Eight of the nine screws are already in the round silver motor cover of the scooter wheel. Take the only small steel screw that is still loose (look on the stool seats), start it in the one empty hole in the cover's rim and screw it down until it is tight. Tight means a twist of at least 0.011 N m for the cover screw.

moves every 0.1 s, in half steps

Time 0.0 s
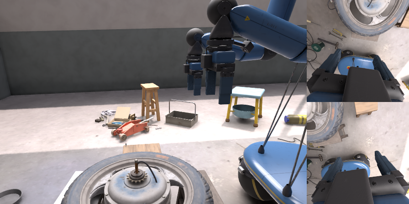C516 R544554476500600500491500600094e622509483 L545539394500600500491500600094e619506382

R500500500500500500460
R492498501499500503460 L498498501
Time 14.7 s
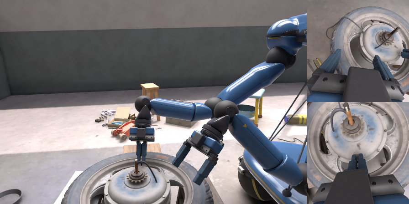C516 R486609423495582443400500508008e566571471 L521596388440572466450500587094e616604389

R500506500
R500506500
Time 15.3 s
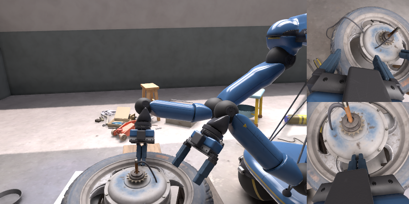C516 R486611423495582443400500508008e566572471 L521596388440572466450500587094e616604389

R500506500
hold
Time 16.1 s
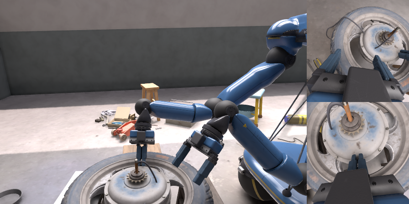C516 R486612423495582443400500508008e566572471 L521596388440572466450500587094e616604389

hold
hold
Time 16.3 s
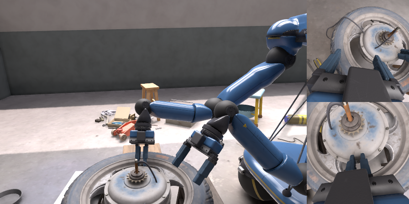C516 R486612423495582443400500508018e566572471 L521596388440572466450500587094e616604389

hold
R502494506500504500500
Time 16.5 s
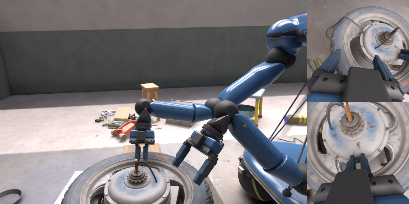C516 R486612423495582443400500508018e566572471 L521596388440572466450500587094e616604389

R502486516503510497500
R500484525506522492500
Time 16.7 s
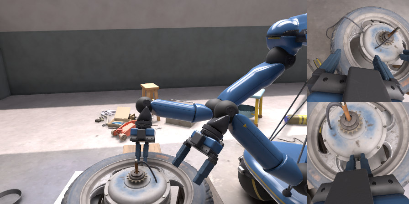C516 R486610425494583445401501514018e567573472 L521596388440572466450500587094e616604389

R500484530511536488500
R499490528514546485482
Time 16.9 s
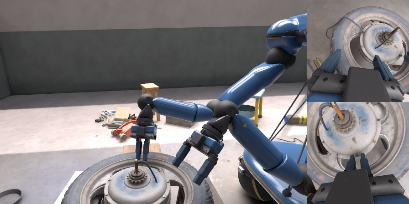C516 R486609428491585448403504525018e568575472 L521596388440572466450500587094e616604389

R497494520515552482500
R495502515516554480500
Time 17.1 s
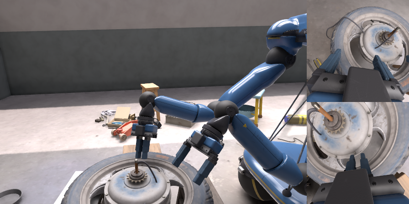C516 R485608431486589457413510548018e569576471 L521596388440572466450500587094e616604389

R493504511516554480500
R494504508517556481500
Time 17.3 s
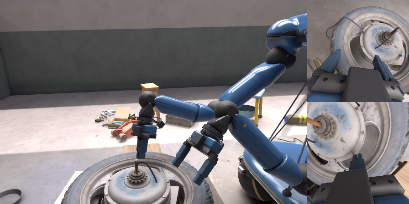C516 R485609432486592464422512562002e569574470 L521596388440572466450500587094e616604389

R495502504517556481500
R494502502517556481500
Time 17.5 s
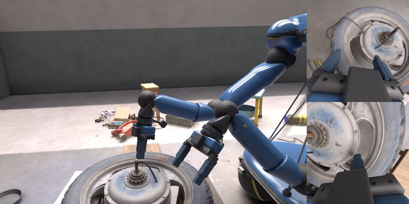C516 R484609432485595473438513577000e568572467 L521596388440572466450500587094e616604389

R496504501517556481500
R497506499517554481500
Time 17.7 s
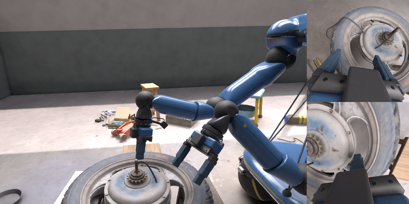C516 R483610432488598484462510592000e566569464 L521596388440572466450500587094e616604389

R497506499517554481500
R499508496516548484500
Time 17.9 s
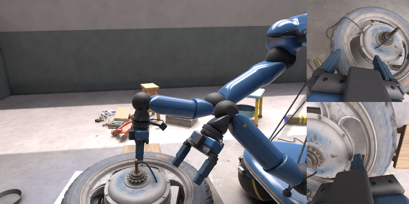C516 R483611432492599490477507597000e564563461 L521596388440572466450500587094e616604389

R498512494512540487500
R497514492507532491500
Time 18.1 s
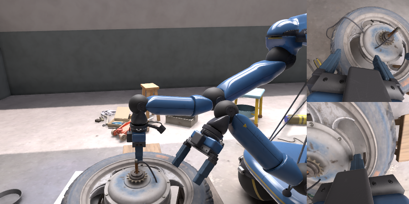C516 R483613431497600497496503600000e561557459 L521596388440572466450500587094e616604389

R498512494504522494500
R501508496503510497500
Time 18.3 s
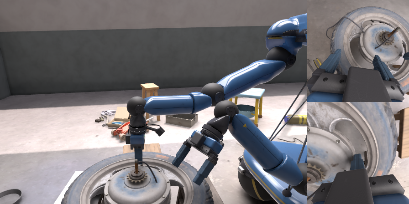C516 R483614431499600499503501600000e559552458 L521596388440572466450500587094e616604389

R501502497501504497500
hold
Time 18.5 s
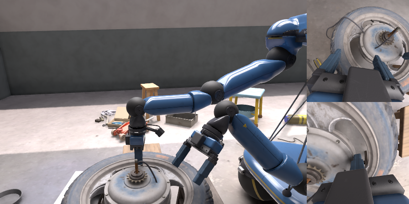C516 R483614431500600499504501600000e559550457 L521596388440572466450500587094e616604389

hold
hold
R501500491
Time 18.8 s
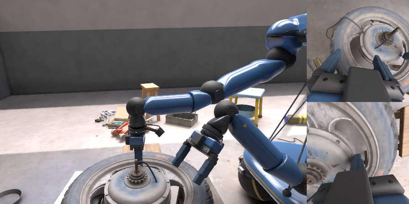C516 R483614431500600499504501600000e559550457 L521596388440572466450500587094e616604389

R505500485
R519498487
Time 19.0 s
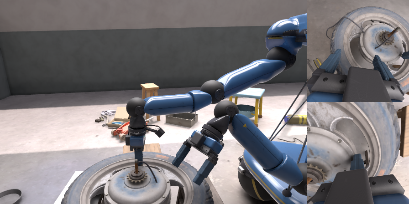C516 R483614429500600499504501600000e559549456 L521596388440572466450500587094e616604389

R533500493
R540498492
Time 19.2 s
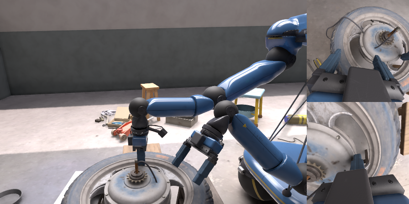C516 R485614429500600500504500600000e562557457 L521596388440572466450500587094e616604389

R528498501
R510498509 L500500500
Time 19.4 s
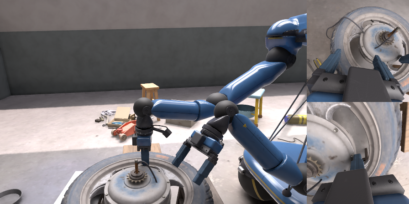C516 R490614429499600499504501600000e565563457 L521596388440572466450500587094e616604389

R487500511501500497500
R466502506
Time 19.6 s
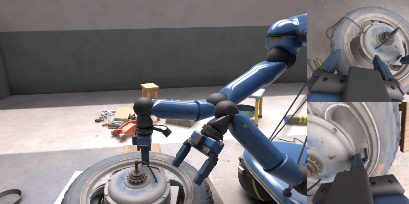C516 R489614430500600500504500600000e564561457 L521596388440572466450500587094e616604388

R460498499 L502498499
R478496493
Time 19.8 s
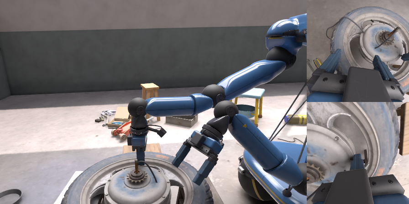C516 R484614430501600500504500600000e559551457 L521596388440572466450500587094e616604389

R497498486 L500500500
R518502490
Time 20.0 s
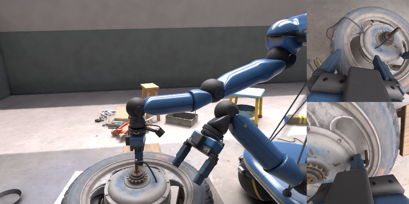C516 R483614429500600500504500600000e558547456 L521596388440572466450500587094e616604389

R533500493
R540500494
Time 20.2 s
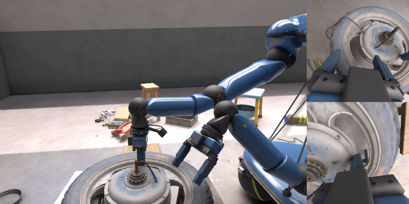C516 R487614429500600500504500600000e562556456 L521596388440572466450500587094e616604389

R528500501 L500498500
R510500509
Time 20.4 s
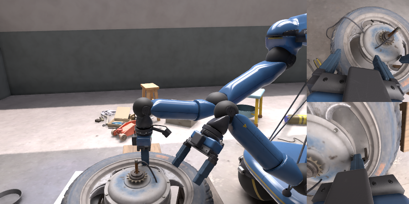C516 R490614429500600500504500600000e564562457 L521596388440572466450500587094e616604389

R484500510
R464500506 L500500500
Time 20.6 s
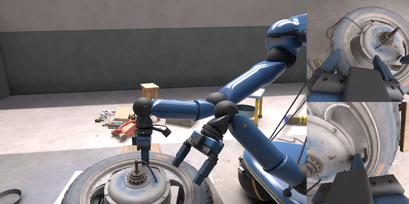C516 R489614430500600500503500600000e563560457 L521596388440572466450500587094e616604389

R462498501
R480498492
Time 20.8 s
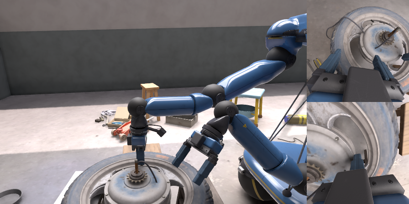C516 R484614430500600500504500600000e559551457 L521596388440572466450500587094e616604388

R499500485
R519500489
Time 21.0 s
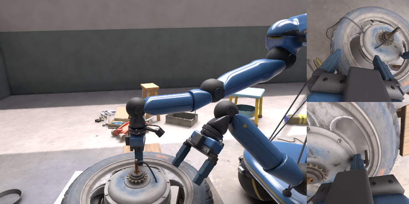C516 R483614429500600500504500600000e558548456 L521596388440572466450500587094e616604389

R535500492
R539500495
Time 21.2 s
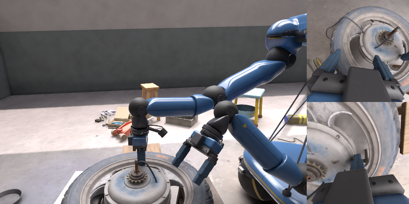C516 R486614429500600500504500600000e562557456 L521596388440572466450500587094e616604389

R527500503 L500498500
R507500508
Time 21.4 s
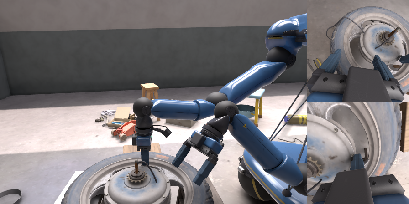C516 R490614429500600500503500600000e564562457 L521596388440572466450500587094e616604388

R482500510
R464500506 L500500500
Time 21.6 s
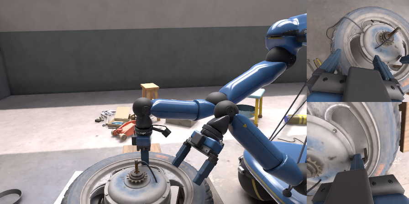C516 R488614430500600500504500600000e563560457 L521596388440572466450500587094e616604388

R464498500
R482498490
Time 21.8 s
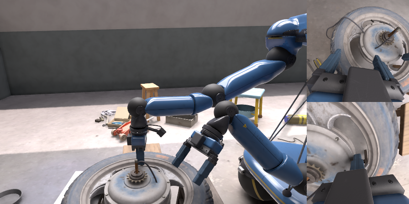C516 R484614430500600500504500600000e559550457 L521596388440572466450500587094e616604388

R502500487
R522500490
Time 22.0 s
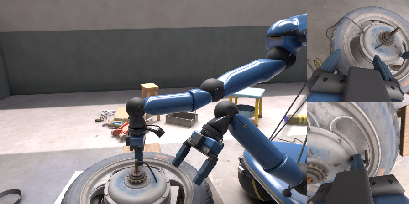C516 R484614429500600500504500600000e558548456 L521596388440572466450500587094e616604388

R535500492
R537500496 L500498500
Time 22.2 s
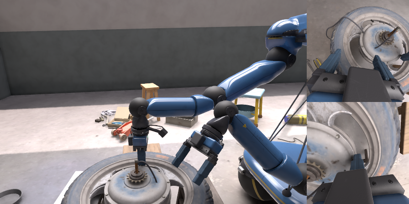C516 R486614429500600500504500600000e562557456 L521596388440572466450500587094e616604389

R525500504
R505500509
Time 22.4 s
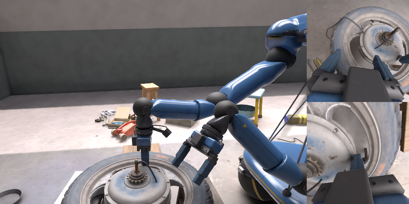C516 R490614429500600500503500600000e564562457 L521596388440572466450500587094e616604389

R480500509
R461500505 L501500502
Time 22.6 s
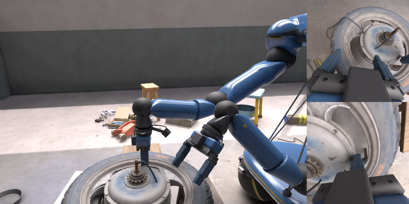C516 R489614430500600500503500600000e563559457 L521596388440572466450500587094e616604388

R466498499
R486498490
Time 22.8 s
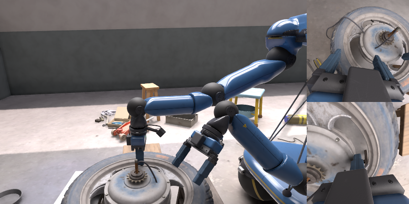C516 R484614430500600500504500600000e559549456 L521596388440572466450500587094e616604389

R506500487
R523500492
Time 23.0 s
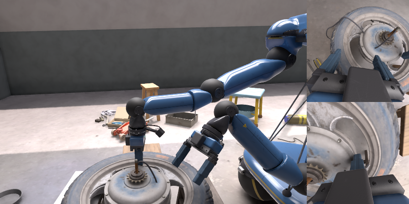C516 R484614429500600500504500600000e559549456 L521596388440572466450500587094e616604389

R535500492
R537500496
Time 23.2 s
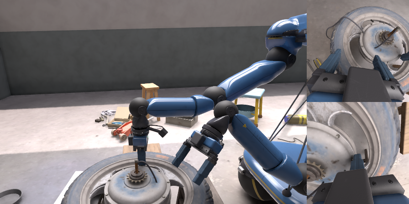C516 R487614429500600500504500600000e562557456 L521596388440572466450500587094e616604389

R525500504 L500498500
R503500509
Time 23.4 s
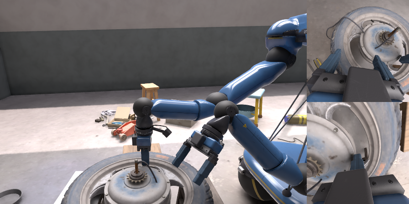C516 R490614429500600500504500600000e565562457 L521596388440572466450500587094e616604389

R478500510
R461500503 L500500500
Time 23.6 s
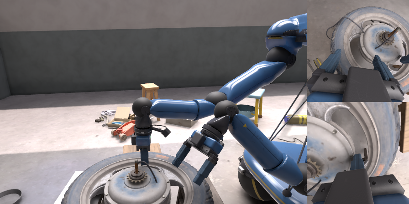C516 R488614430500600500504500600000e563559457 L521596388440572466450500587094e616604389

R467498497
R486498490
